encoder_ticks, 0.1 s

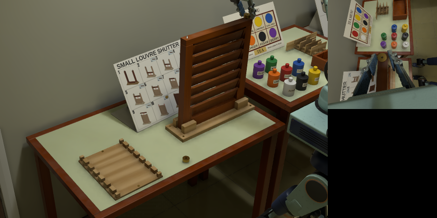R joints 0 17 14 94 -42 74 -77, 539 -60 458, 16 -57 -81, -97 -26 0, 37. Torso joints 386. Base. Camera -685 1302 1169, 66 -51 -55, -61 -80 1
2044,2244,2212,3115,1568,2888,1170,37,386,0,0,2048

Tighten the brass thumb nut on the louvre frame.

2052,2236,2214,3119,1576,2878,1154,37,386,0,0,2048
